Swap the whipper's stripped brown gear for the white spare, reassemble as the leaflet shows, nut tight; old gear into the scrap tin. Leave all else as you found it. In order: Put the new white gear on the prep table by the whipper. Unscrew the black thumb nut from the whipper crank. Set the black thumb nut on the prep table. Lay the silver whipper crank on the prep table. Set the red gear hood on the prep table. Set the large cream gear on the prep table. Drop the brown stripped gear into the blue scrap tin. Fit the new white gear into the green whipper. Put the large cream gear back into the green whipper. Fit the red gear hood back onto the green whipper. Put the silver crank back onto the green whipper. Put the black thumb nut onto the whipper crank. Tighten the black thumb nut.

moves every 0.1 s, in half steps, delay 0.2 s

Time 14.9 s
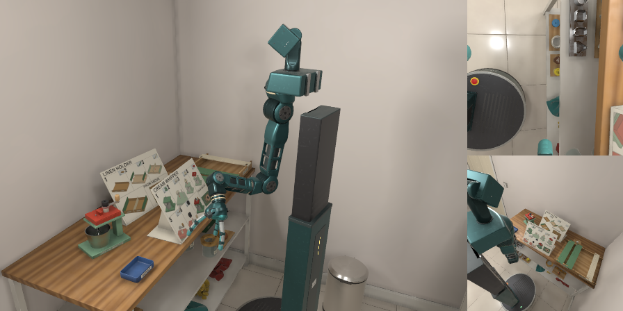C522 R482724566471593476437500578148t500416653i573542653m427542653e545686622

hold
R496488501498502500500t500506500i495497500m505497500
R488472504496506501500t500512500i490494500m510494500
R481450505494512501500t500511500i490494500m510494500
R472434504494516499500t500509500i491495500m509495500
R467420507492518499500t500506500i491495500m509495500
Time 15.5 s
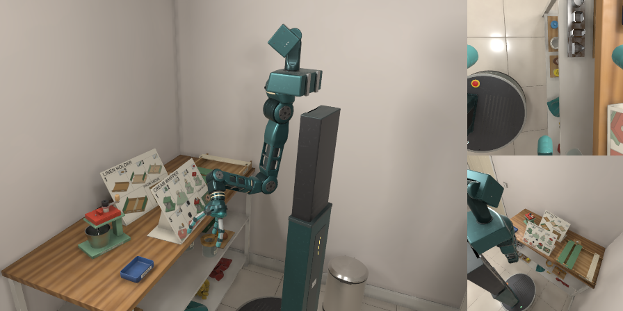C522 R481720566470592475439501580134t500425653i565538653m435538653e545686622

R463408507490520499500t500505500i491495500m509495500
R463402507490522499500t500505500i491495500m509495500
R461402508490524499500t500507500i491495500m509495500
R461402508488522500500t500508500i491495500m509495500
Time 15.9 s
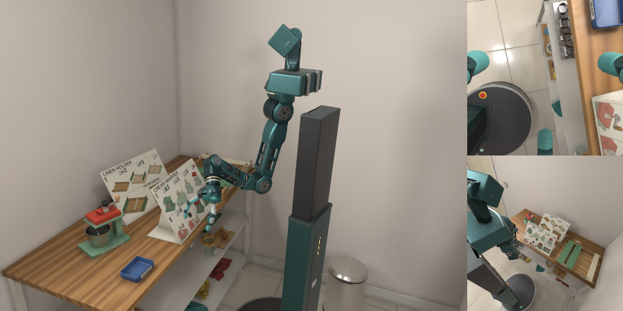C522 R473701568467590474451507587112t500433653i554531653m445531653e538684620

R461402508488522502500t500508500i490494500m510494500
R461402508490522501500t500508500i490494500m510494500
R461402508490522499500t500508500i490494500m510494500
R460400506488522500500t500508500i490494500m510494500
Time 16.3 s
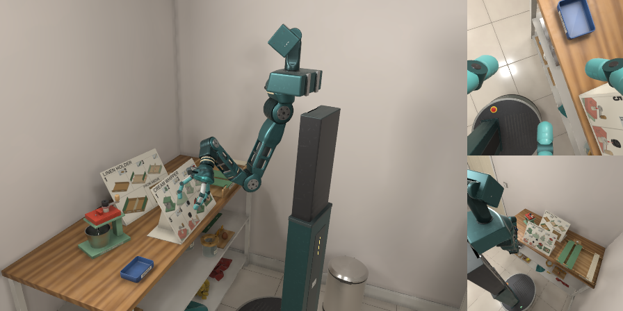C522 R465680569462588472467515593089t500442653i544525653m456525653e525681617

R461400508488524500500t500509500i489494500m511494500
R461400508490524499500t500512500i490494500m510494500
R461402508490522501500t500512500i495497500m505497500
R461402508490522501500t500513500i496498500m504498500
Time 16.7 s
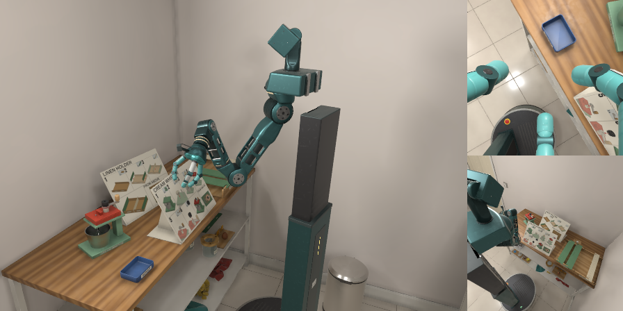C522 R456658571457586472483523596063t500453653i531518653m469518653e509673613

R461400508488522500500t500505499i492496498m508496498
R461400508488522500500t500517494i476486489m524486489
R461402508488524502500t500504500i501500500m499500500
R461402508490524501500t500501501
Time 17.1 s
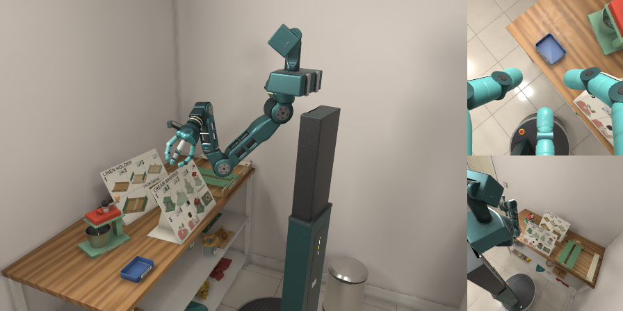C522 R447637572453584472499531595042t500466652i523514652m477514652e494659610

R461400508490522501500
R461400508488522502500
R462402506488522502500
R465408507490522501500
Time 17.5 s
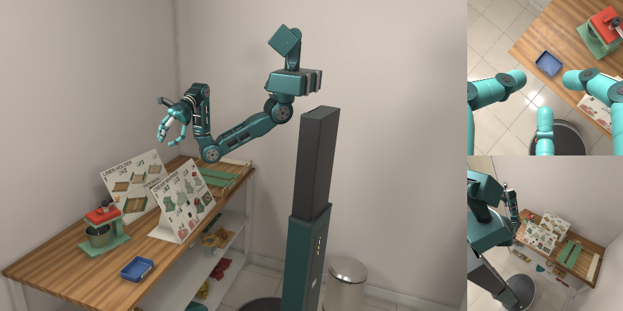C522 R439616574448582474515538591042t500470652i525515652m475515652e482643608

R469416507490520501500
R472430504492516501500
R478446503494512501500
R488466502496508501500
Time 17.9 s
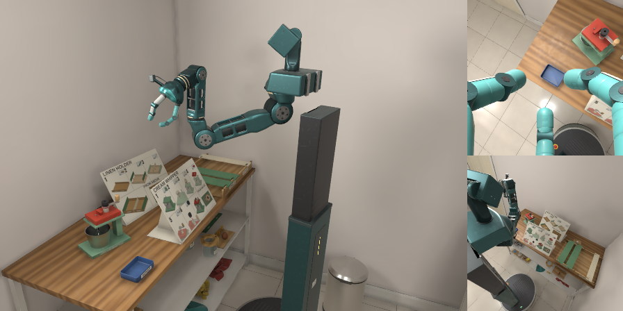C522 R431597576444580476528545585044t500470652i526515653m474515653e475626606

R496484503
hold
R500500500500500502500
R500502500
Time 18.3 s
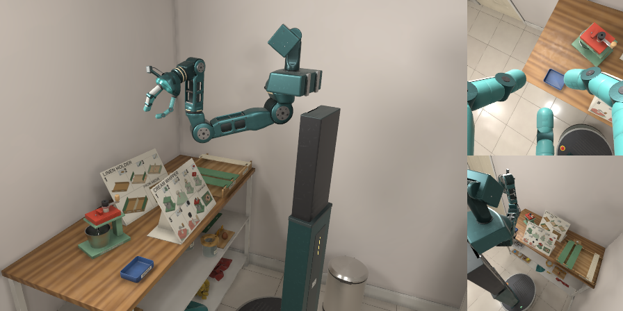C522 R429590576443579477532547582044t500470652i526515653m474515653e473619605

hold
B498500496
B492500485
B483500469
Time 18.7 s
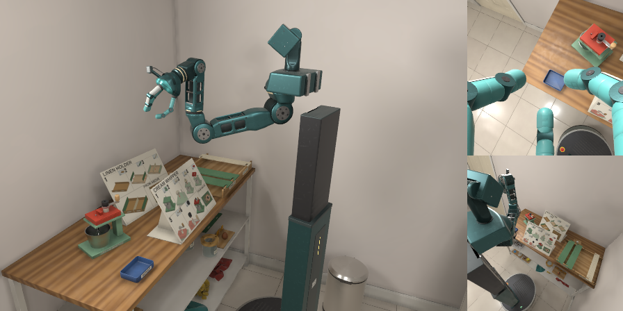C522 R429590576443579477532547582044t500470652i526515653m474515653e473619605

R506498501 B475501454
B469502441
R508496498 B465502434
B462502430
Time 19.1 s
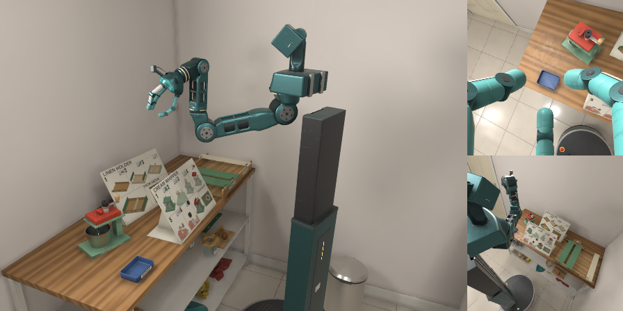C522 R431591587441579483540547578044t500470652i526515653m474515653e478619609

R498500501 B462503428
B463503429
B466502437
R499500498 B470502447
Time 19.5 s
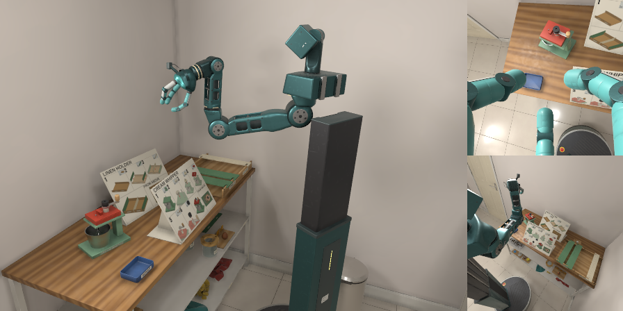C522 R441590606438579496556547568044t500470652i526515653m474515653e490619619

B477501457
B484501471
R494502502 B493500487
R492504503 B502500494
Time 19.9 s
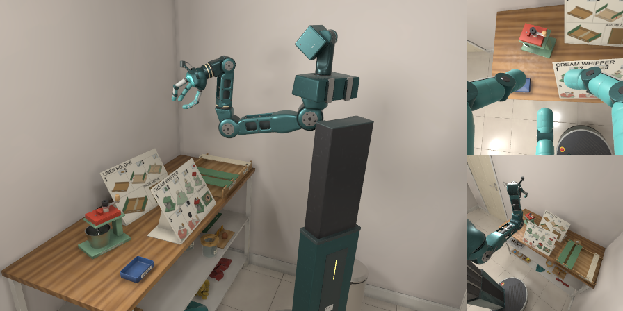C522 R451590617438579505565547559044t500470652i526515653m474515653e502619624

B513500491
B524500482
B534500473
B542499464
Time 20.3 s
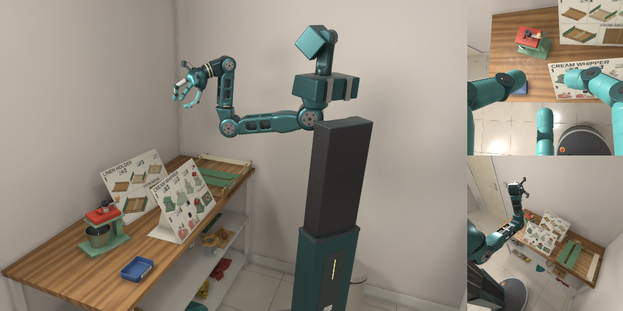C522 R450590622439579507567547557044t500470652i526515653m474515653e503619626

R500500513 B550498457
R501500510 B557498454
R501500507 B563497452
B566497448
